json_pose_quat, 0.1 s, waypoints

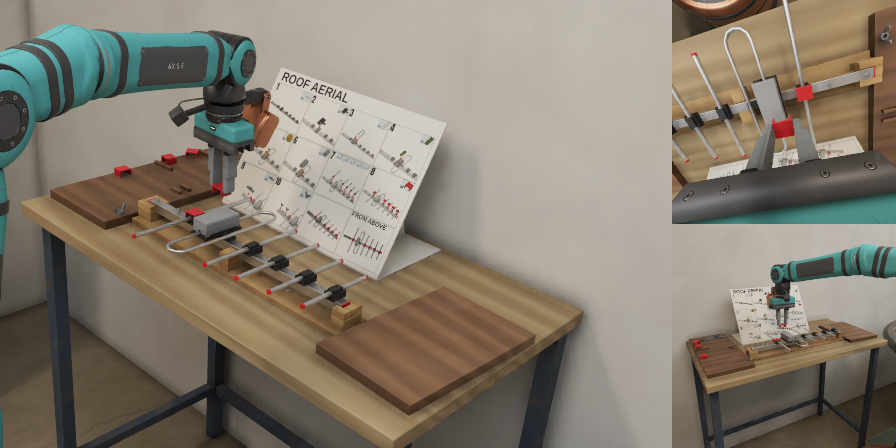R 435 528 134, 0 0 -100, -57 82 0, 26. Camera 337 -895 731, 19 89 -42, 98 -18 8
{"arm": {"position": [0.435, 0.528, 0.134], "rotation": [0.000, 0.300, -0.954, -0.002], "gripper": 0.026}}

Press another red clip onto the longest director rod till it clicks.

{"arm": {"position": [0.478, 0.429, 0.114], "rotation": [0.000, 0.276, -0.961, -0.001], "gripper": 0.015}}
